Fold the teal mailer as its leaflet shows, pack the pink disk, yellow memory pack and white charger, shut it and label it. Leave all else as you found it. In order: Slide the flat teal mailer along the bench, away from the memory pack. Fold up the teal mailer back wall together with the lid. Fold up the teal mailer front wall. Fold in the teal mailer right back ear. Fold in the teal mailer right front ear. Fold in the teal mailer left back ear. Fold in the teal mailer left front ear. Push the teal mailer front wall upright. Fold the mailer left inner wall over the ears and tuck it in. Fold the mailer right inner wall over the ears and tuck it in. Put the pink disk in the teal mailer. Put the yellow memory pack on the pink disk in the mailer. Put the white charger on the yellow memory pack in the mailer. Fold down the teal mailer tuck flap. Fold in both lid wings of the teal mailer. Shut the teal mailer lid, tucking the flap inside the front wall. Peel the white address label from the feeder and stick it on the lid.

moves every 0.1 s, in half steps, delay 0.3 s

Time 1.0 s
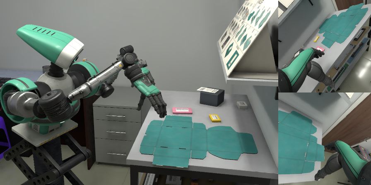C518 R511615546499600500584501446096t515488623i521606624m504606625r487607622l472604602e423596515 L503626671499600499415500553096t515512623i521394624m504394625r487393622l472396602e445643720

hold
R498492501 L498494501
R496476501e504504511 L498480501499500498500e510494492
R497460503499500498500e505500519 L497462503e513482489
R497448503e503486525 L497450503e512466491
R496444501e502478527 L496446501500500500500e515456494
R497450499e501474523 L499448498e509456496
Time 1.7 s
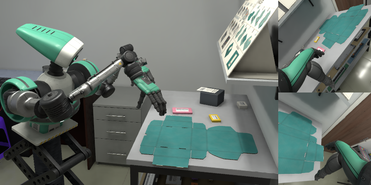C518 R511610547500600500584500446096t515488623i521606624m504606625r487607622l472604602e424596517 L503621671500600499415501553096t515512623i521394624m504394625r487393622l472396602e447641718

R501458497e498472522 L502454499e504458499
R502460499e497472520 L500458500e501460497
R502462499e497472520 L500460500e501462497
R500466500e497474519 L500462500e500464496
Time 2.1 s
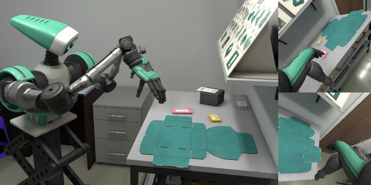C518 R510598547500600500584500446096t515488623i521606624m504606625r487607622l472604602e424590522 L503610671500600499416500554096t515512623i521394624m504394625r487393622l472396602e449631718

R502466499e498476522 L502462499e502466495
R502470499500500500500e499482524 L501468497e499470492
R501484497e500492522 L502480499e496480489
R502498499e501506514 L502494499501500502500e499496492
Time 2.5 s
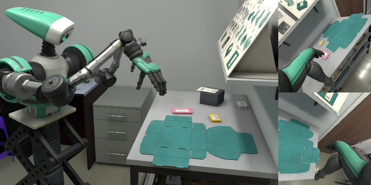C518 R511590547500600500584500447096t515488623i521606624m504606625r487607622l472604602e424584527 L503601671500600499416500554096t515512623i521394624m504394625r487393622l472396602e450623717

R502504499
hold
R500496500500500500500
R498496501 L498498501
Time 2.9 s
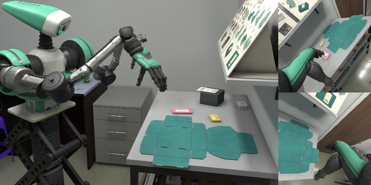C518 R511589547500600500584501446096t515488623i521606624m504606625r487607622l472604602e424585530 L503600671499600500416499554096t515512623i521394624m504394625r487393622l472396602e450621715

B501500502
B503500512
B508500528
B513499543
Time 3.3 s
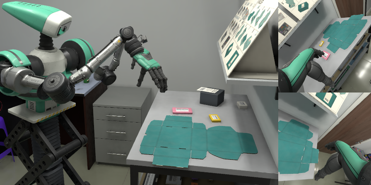C518 R511588547500600501584501447096t515488623i521606624m504606625r487607622l472604602e424584530 L503599671499600499415499553096t515512623i521394624m504394625r487393622l472396602e450621715

B517499555
B519499564
B520500569
B520500569
